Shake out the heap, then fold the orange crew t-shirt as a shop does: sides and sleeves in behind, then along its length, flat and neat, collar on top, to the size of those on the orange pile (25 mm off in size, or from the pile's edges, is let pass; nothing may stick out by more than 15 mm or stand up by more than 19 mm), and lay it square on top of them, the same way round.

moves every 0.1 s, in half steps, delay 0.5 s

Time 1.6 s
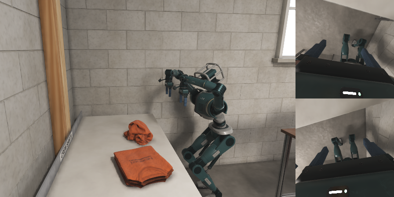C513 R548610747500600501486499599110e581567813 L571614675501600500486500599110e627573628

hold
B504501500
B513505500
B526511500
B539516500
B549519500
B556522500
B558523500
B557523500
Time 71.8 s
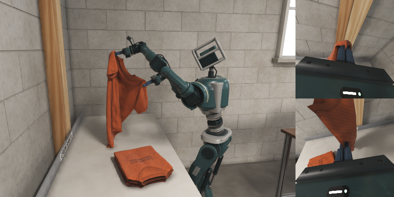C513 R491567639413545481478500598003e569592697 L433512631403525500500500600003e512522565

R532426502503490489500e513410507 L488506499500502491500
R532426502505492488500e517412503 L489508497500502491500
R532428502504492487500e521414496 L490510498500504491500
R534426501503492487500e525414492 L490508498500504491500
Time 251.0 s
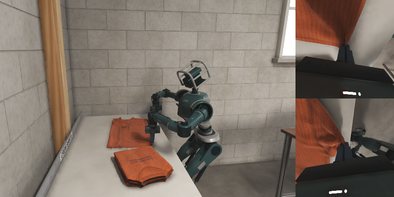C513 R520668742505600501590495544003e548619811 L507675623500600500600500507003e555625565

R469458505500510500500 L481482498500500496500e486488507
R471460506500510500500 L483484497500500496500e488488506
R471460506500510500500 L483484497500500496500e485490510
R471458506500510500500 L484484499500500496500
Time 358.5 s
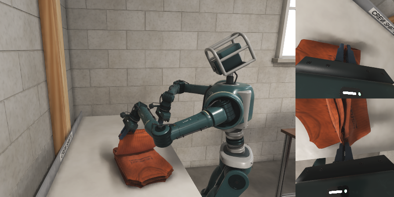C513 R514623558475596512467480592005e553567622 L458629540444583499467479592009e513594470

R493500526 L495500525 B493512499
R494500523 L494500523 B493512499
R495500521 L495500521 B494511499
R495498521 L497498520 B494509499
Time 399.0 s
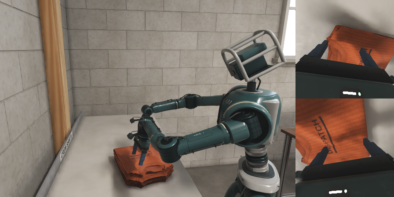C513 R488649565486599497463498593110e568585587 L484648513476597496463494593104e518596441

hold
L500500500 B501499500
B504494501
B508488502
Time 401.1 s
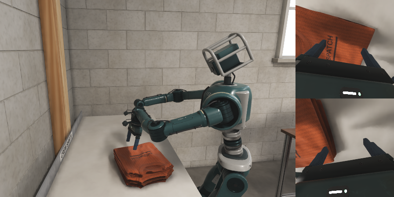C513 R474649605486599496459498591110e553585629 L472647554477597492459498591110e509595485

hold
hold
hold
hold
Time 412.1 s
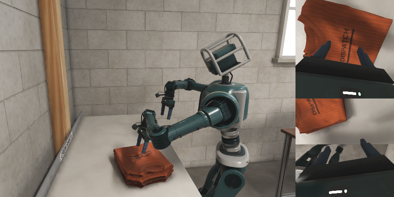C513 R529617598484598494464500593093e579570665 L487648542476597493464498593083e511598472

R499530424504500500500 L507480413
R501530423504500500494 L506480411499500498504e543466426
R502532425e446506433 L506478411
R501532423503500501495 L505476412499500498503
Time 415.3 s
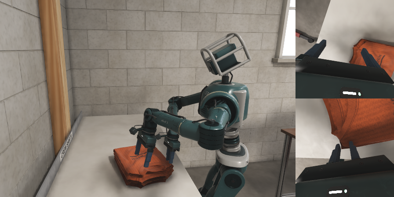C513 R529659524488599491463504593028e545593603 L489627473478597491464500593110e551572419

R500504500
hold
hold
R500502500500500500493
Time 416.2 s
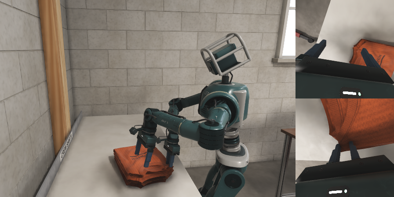C513 R529664524488599492464503593026e546596602 L489627473478597491464500593110e551572419

hold
hold
R500500500500500500494
hold
hold
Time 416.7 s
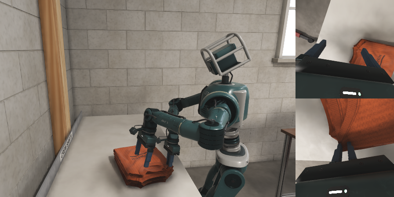C513 R529664524488599492464503593016e546596602 L490627473478597491464500593110e551572419

hold
R500500500500500500497
R500500500500500500497
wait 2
R500502500500500500495
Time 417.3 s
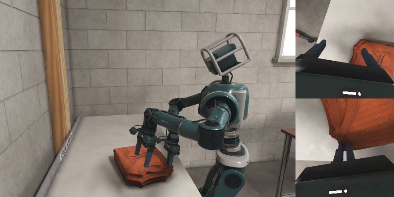C513 R529664524488599492464503593010e546596602 L490627473478597491464500593110e551572419

hold
hold
R500500500
hold
hold
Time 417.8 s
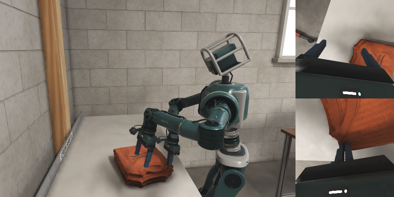C513 R529664524488599492464503593005e546596602 L489627473478597491464500593110e551572419

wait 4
R499502503
R499506503
R503506501
R504502500
R507500501
R507502501
R507502501
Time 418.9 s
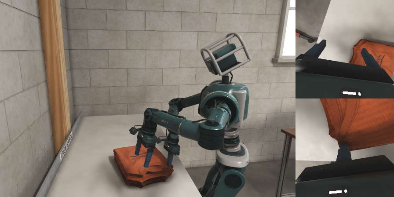C513 R529665525488599492464503593000e546596602 L490627473478597491464500593110e551572419

R507500501
R506500499
R506500499
hold
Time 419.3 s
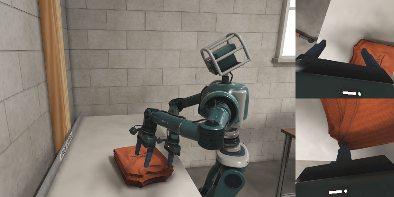C513 R530665525488599492464503593000e546596603 L489627473478597491464500593110e551572419

hold
hold
R500494500
R502488499e496488502
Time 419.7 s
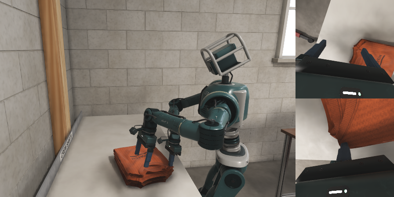C513 R531665525488599492464503593000e546597603 L489627473478597491464500593110e551572419

R502484499e496486500
R501486497e496490497
R501484497
R500482500500500500515
R496466506
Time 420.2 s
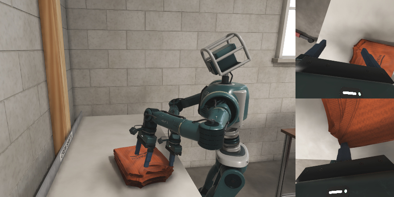C513 R532665525488599492464503593000e546597603 L489627473478597491464500593110e551572419

R492450511499500498530
R488442513
R490446512
R493466508
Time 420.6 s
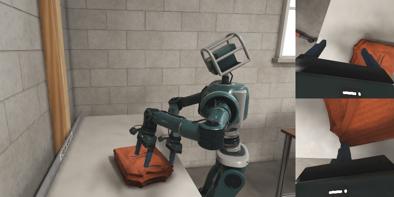C513 R532661524488599492464503593000e545594603 L490627473478597491464500593110e551572419

hold
hold
hold
hold
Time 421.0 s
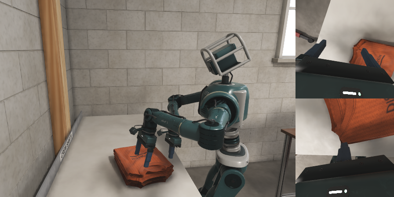C513 R530652526489599491464504593000e544590606 L489627473478597491464500593110e551572419

hold
hold
R504480529501500502511 L509490500
R506460560501500502523 L518478500
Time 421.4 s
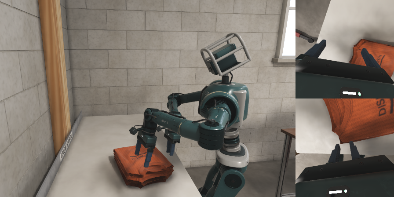C513 R530648527489599492464504593030e544588607 L489627473478597491464500593110e551572419

R505450576499500503500e508464572 L521472502
R506452573501500502521 L522474504
R505452572 L521474501
R505452572501500502514 L521474501
R507450575 L521474502
R507452575503500501514 L521474502
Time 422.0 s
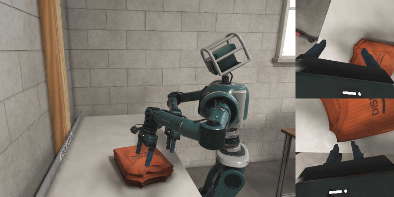C513 R530644533488599492464503593043e544585613 L491625472478597491463500593110e552571419

R506452573503500501500 L522474500
R505452572501500502515 L521474501
R505452572501500502500 L521474502
R506452573503500501514 L521472502
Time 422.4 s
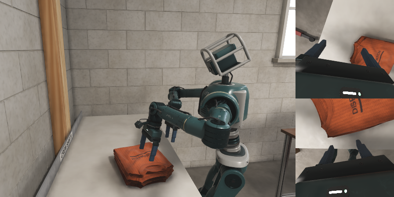C513 R531633549486599492463502593073e548579628 L496619473477597491464500593110e554570418

R506452573e550468558 L521474501
R506456569501500502500 L521476501
R504472543 L513484500
R501490515
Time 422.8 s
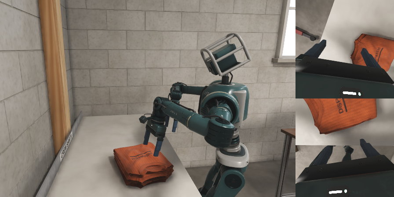C513 R533623564485599492463502593096e555573643 L500613473477597491464500593110e557569417

hold
hold
hold
hold
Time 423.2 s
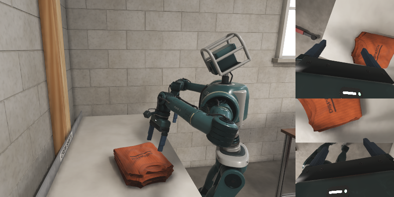C513 R534613580484598493463501593110e566568655 L505608473477597491463500593110e559568416

hold
hold
hold
hold
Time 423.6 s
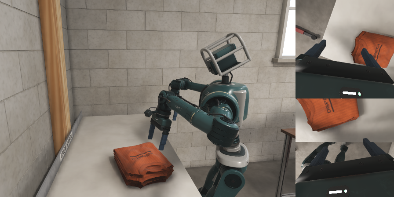C513 R534611581484598493463500593110e567567656 L505607473477597491463500593110e559568416

hold
hold
hold
hold
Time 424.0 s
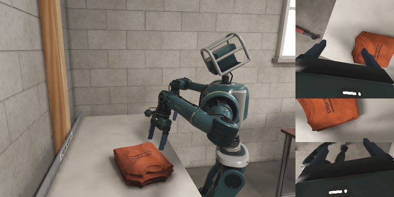C513 R534612581484598493463500593110e567567656 L505607473478597491463500593110e559568416

hold
hold
hold
hold
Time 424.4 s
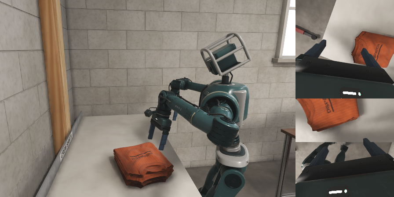C513 R534612582484598493463500593110e567567656 L505607473478597491463500593110e559568416

done
